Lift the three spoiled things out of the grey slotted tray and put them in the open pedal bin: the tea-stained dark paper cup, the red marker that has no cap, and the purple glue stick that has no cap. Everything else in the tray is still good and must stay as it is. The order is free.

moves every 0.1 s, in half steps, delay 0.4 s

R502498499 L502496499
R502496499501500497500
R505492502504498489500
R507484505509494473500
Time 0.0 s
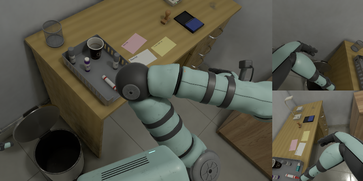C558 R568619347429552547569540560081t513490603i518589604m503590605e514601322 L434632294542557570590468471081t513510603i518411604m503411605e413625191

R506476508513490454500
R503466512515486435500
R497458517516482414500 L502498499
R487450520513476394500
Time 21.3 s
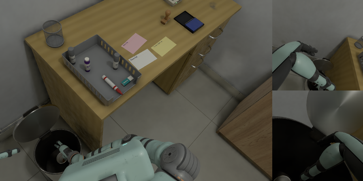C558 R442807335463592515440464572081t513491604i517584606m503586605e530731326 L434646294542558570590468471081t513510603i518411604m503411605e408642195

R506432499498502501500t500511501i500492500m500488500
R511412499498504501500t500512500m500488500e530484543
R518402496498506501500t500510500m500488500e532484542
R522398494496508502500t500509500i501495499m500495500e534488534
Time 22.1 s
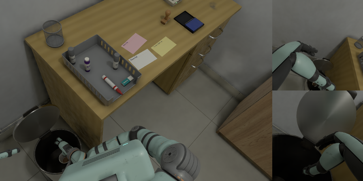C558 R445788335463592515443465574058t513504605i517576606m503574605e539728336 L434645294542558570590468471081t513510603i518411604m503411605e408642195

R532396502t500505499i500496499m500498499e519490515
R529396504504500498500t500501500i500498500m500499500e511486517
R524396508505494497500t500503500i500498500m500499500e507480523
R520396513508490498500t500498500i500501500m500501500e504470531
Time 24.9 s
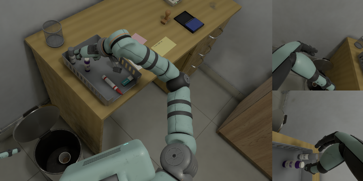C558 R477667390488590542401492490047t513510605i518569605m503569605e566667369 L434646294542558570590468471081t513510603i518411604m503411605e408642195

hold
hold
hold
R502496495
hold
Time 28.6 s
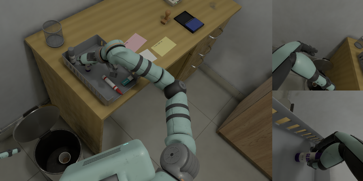C558 R474689399489590543401492490020t512520605i518553606m503554606e567679368 L434645294542558570590468471081t513510603i518411604m503411605e408642195

hold
hold
R502478495t502512497
R502456490
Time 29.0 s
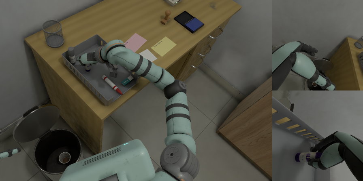C558 R474689399489590542401492490018t512523605i518551606m503555605e567679368 L434646294542558570590468471081t513510603i518411604m503411605e408642195

R501432479499500503500i500492498
R497416466498500505500
R490418447495502507500
R483432428490502512500t502513497i499491497
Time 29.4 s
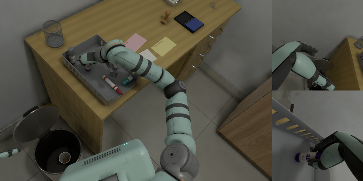C558 R474688399489590542401492490017t512523605i518551606m503554605e567679369 L434646294542558570590468471081t513510603i518411604m503411605e408642195

R475458412485504516500
R472486405485506519500t502514496i499490496m501496498e480512501
R472514405485508519500
R473536408483510519500
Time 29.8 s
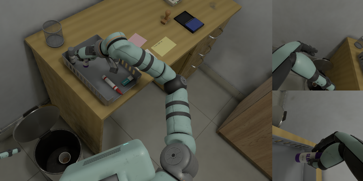C558 R473672392486590541401489491017t512523605i518551606m503554605e564671369 L434645294542558570590468471081t513510603i518411604m503411605e408642195

R476550414482514518500i499491497
R480562418481516516500
R485572427483518515500
R487582437484520512500e477576485
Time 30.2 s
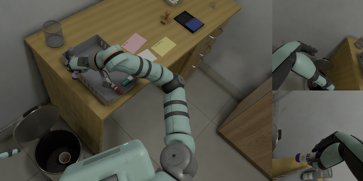C558 R466669372476592532403475498017t513523605i518550606m504554605e561671370 L434646294542558570590468471081t513510603i518411604m503411605e408642195

R490586443484522512500
R493590448485522510500
R493592454486522507500
R494594461486524507500
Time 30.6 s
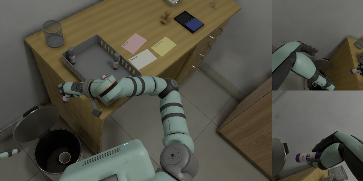C558 R461683354468592524408464514017t513523605i518551606m504554605e558681369 L434645294542558570590468471081t513510603i518411604m503411605e408642195

R495598467487524506500
R494600470487522506500
R494600474489522505500e503568452
R492600479491522504500e504558454
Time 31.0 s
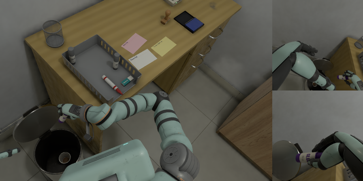C558 R459704342464591519415460533017t513523605i518551606m504554605e554699363 L434646294542558570590468471081t513510603i518411604m503411605e408642195

R489600483491518504500e502550454
R487600486490516503500e500542458
R483600493490516503500e495534462
R480600496492514502500e490526465
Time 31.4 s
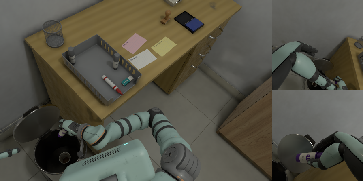C558 R457726336463592516424460552017t513523605i518551606m504554605e553717352 L434646294542558570590468471081t513510603i518411604m503411605e408642195

R478598500495510503500e483520470
R476598505495508503500e479516475
R475600508496508502500e473514476
R478598509496506502500e465510475
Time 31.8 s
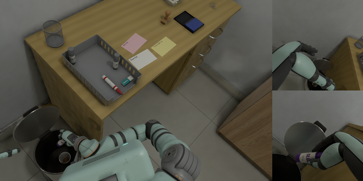C558 R453750333463592514433463565017t513523605i518551606m504554605e554727342 L434645294542558570590468471081t513510603i518411604m503411605e408642195

R480598510e463508474
R483596511497502499500e459506471
R486594509e455506466
R491586509e456504464
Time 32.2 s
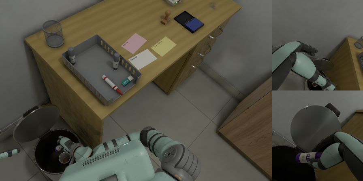C558 R448773333463592514439465571017t513523605i518551606m504554605e549732335 L434646294542558570590468471081t513510603i518411604m503411605e408642195

R496566506e462502467
R499542503
R501518502
R501502502
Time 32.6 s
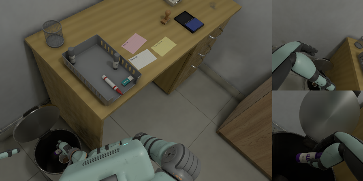C558 R444796335463592513440466572017t513523605i518551606m504554605e541734328 L434646294542558570590468471081t513510603i518411604m503411605e408642195

hold
hold
hold
hold
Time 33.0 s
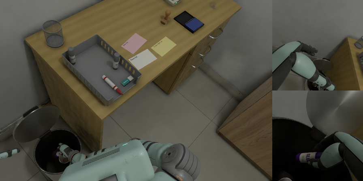C558 R443807335463592513440466572017t513523605i518551606m504554605e535734323 L434646294542558570590468471081t513510603i518411604m503411605e408642195

hold
R501496502
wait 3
R502494499t501507499i500495499m500498500
R503492501t501500500i500499500m500499500
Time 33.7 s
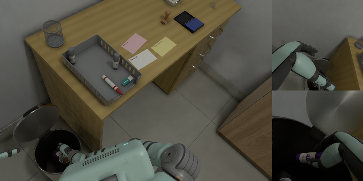C558 R443807336463592513440466572017t513523605i518551606m504554605e535734323 L434646294542558570590468471081t513510603i518411604m503411605e408642195

R503490501t500499500i500501500m500501500
R502488499t500499500i500502500m500502500
R502474499t500499500i500503500m500503500
R504456498t500498500i500503500m500503500
R505432497t500493500i500511500m500508500e525494528
R506410495501502502500i500511499m500508500e529492533
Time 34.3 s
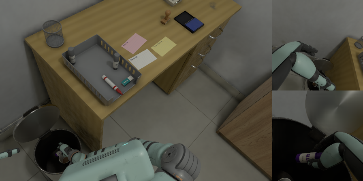C558 R443806336463592513440466572019t513521605i518552606m504554605e536734323 L434646294542558570590468471081t513510603i518411604m503411605e408642195

R511396490e531494527
R514392489501502502500e530496521
R519392489503502501500e524496517
R521392488504502500500e519496515
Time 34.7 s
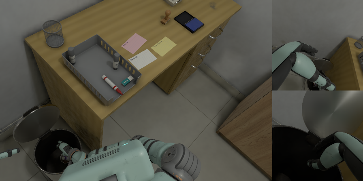C558 R443797336464592513440466572026t513519605i518556606m504558605e540734328 L434646294543558570590468471081t513510603i518411604m503411605e408642195

R523392489506498499500e516496515
R522392491506494499500e512492516
R522392494508490498500e507484523
R520392499510486497500e501478530
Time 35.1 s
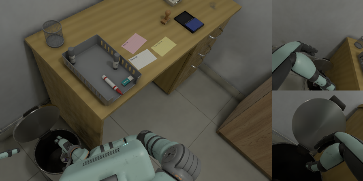C558 R446774333463592514441465573038t513514605i518565605m504565605e548733333 L434646294543558570590468471081t513510603i518411604m503411605e408642195

R519390506512480497500e500470540
R519392511512476497500e499460549
R516392515513472496500e498446556
R516394519514470493500e499434563
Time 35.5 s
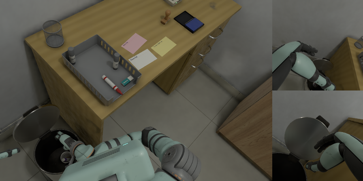C558 R451751331463591517438462569038t513514605i518565605m504565605e551731337 L434645294543558570590468471081t513510603i518411604m503411605e408642195

R517400521514470493500e506426562
R518406523514468493500e514420560
R520412524514468493500
R521418525514468491500
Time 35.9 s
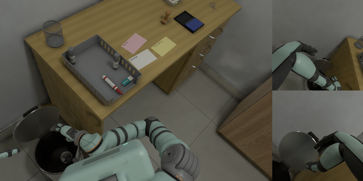C558 R455728334463591519425459552038t513514605i518565605m504565605e551722347 L434646294543558570590468471081t513510603i518411604m503411605e408642195

R524422526512468492500
R527426529512468492500
R532432529514468491500
R534436528514468491500
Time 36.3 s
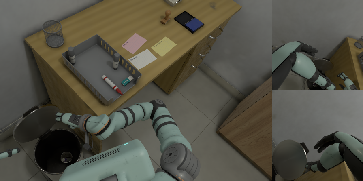C558 R459707339463591520413459528038t513514605i518565605m504565605e554705360 L434646294542558570590468471081t513510603i518411604m503411605e408642195

R537438531514468491500
R543442533514468491500
R547448533513468489500
R552452535513468489500
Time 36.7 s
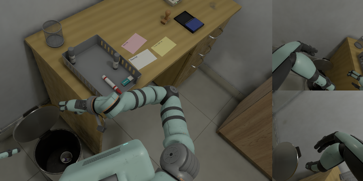C558 R465691345465591521407464501038t513514605i518565605m504565605e563687367 L434646294542558570590468471081t513510603i518411604m503411605e408642195

R558458536513468489500
R562462537513468489500e531480491
R568468538514466487500e527484491
R571474541514468487500e529486491
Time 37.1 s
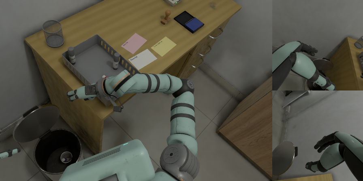C558 R474679353466592521408471475038t513514605i518565605m504565605e575674368 L434646294542558570590468471081t513510603i518411604m503411605e408642195

R575482544514468487500
R575494546513468485500
R572512547513470485500
R563528547511474486500
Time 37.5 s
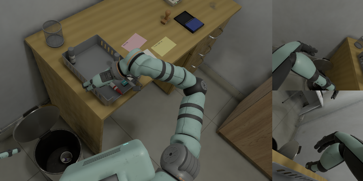C558 R487671361467592522415482450038t513514605i518565605m504565605e584668366 L434646294542558570590468471081t513510603i518411604m503411605e408642195

R540538536506484490500
R515538522504492494500
R504524509
hold
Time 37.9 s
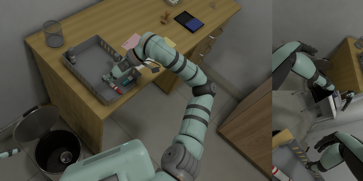C558 R503669371470592524429495430038t513514605i518565605m504565605e592665363 L434645294542558570590468471081t513510603i518411604m503411605e408642195

hold
hold
hold
hold
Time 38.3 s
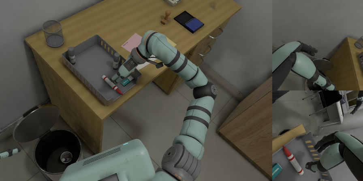C558 R508676377472593524435500424038t513514605i518565605m504565605e593668362 L434646294542558570590468471081t513510603i518411604m503411605e408642195

R501500497
R502500495
hold
hold
hold
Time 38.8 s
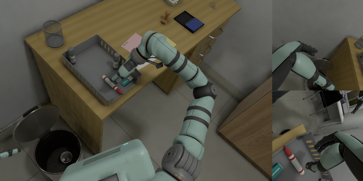C558 R508676377472593524435500424038t513514605i518565605m504565605e593668362 L434646294542558570590468471081t513510603i518411604m503411605e408642195

R498512501
R492528506502502499500
R486550511
R483566515
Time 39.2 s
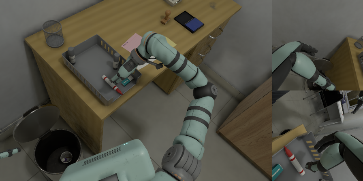C558 R508677377472593524435500424038t513514605i518565605m504565605e593669362 L434645294542558570590468471081t513510603i518411604m503411605e408642195

R482566518
R483560515
R487546511
R492530506
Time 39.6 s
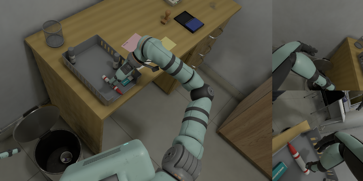C558 R506686379473593525434501425038t513514605i518565605m504565605e592673363 L434646294542558570590468471081t513510603i518411604m503411605e408642195

R496512502e487522500
hold
hold
hold
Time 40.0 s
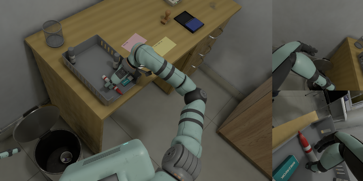C558 R502698383473593525434501425038t513514605i518565605m504565605e589682363 L434646294542558570590468471081t513510603i518411604m503411605e408642195

Rt500505499i500498500m500497500
Rt500507499i500496500m500495500
hold
Rt500504500i500496500m500495500
Rt500503500i500496500m500495500
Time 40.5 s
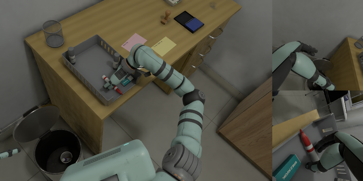C558 R502699383473593525434501425038t513514605i518565605m504565605e588684363 L434646294542558570590468471081t513510603i518411604m503411605e408642195

Rt500503500i500496500m500495500
Rt500503500i500496500m500495500
Rt500503500i500496500m500495500
Rt500503500i500496500m500495500
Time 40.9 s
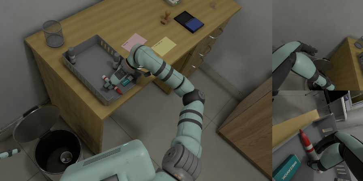C558 R502699383473593525434501425027t513520604i518562605m504559605e588685363 L434646294542558570590468471081t513510603i518411604m503411605e408642195

Rt500503500i500496500m500495500
Rt500503500i500495500m500495500
Rt500499500i500495500m499500500
Ri500495500
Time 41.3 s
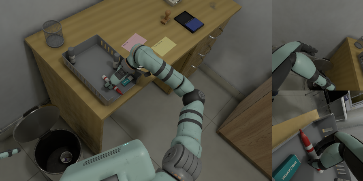C558 R502699383473593525434501425020t513524604i517559605m504553605e588685363 L434645294542558570590468471081t513510603i518411604m503411605e408642195

Ri500495500m500501499
Ri501495500
Ri501494500
Ri500494500
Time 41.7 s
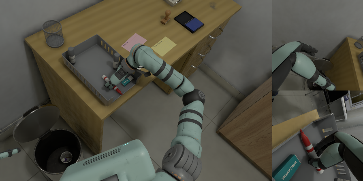C558 R502699383473593525434501425016t513524605i517554605m503551606e588684363 L434645294542558570590468471081t513510603i518411604m503411605e408642195

Rt500501500i500498499
Rt500507499i500496498m500499500
R502500499t501512497i500494497m500497499
Rt501514496i500492497m500496499
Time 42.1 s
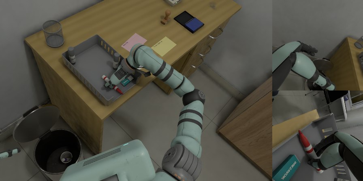C558 R502699383473593525434501425015t513523604i518550606m504551605e588684363 L434645294542558570590468471081t513510603i518411604m503411605e408642195

Rt502512497
Ri499491497
hold
hold
